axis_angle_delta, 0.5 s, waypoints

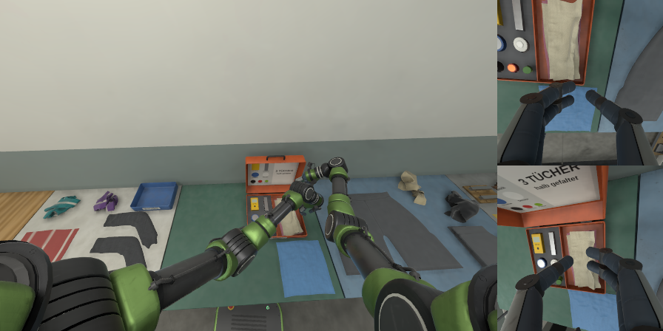R 681 -271 234, 16 27 -95, 10 -96 -26, 18, tips 0 -19 145, 12 17 147, -12 17 146. L 517 -281 233, 7 -7 -99, 8 -99 8, 15, tips 0 17 146, 12 -15 147, -12 -16 146. Base. Camera 114 7 1022, 67 2 -75, 4 -100 0

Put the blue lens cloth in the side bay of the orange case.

right position: 0.0 -0.8 -0.2; rotation: 0.99 -0.05 -0.09 0.2; gripper: 1.9; thumb: 0.0 0.0 0.1; index: 0.0 0.0 0.0; middle: 0.0 0.1 0.0
left position: 0.0 -0.8 -0.2; rotation: 1.00 -0.05 -0.06 0.2; gripper: 1.5; thumb: 0.0 0.0 0.0; index: 0.0 0.0 0.0; middle: 0.0 0.0 0.1
base: 0.0 -7.2 0.0
